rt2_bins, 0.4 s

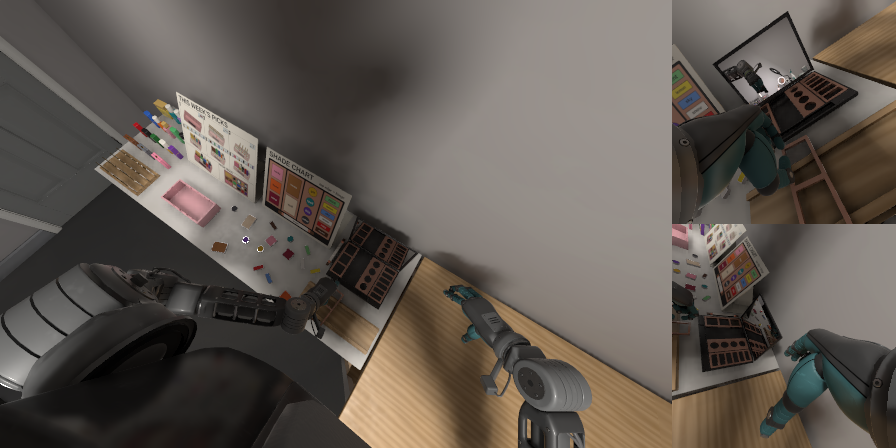R 379 -233 264, 0 1 -100, 70 71 1, 96, tips 15 -12 123, 21 106 124, 4 106 125, -13 107 122. L 240 83 40, 2 -8 -100, -100 3 -2, 5, tips 17 -33 106, 18 -61 108, 7 -44 74, -10 -41 66. Base. Head 35 69. Camera 206 32 896, 30 21 -93, 57 -82 0

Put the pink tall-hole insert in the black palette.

0 128 128 128 128 128 128 0 128 128 128 128 128 128 128 128 128 128 128 128 105 122 120 138 129 121 243 128 128 128 128 128 128 128 128 128 128 128 128 128 128 128 128 128
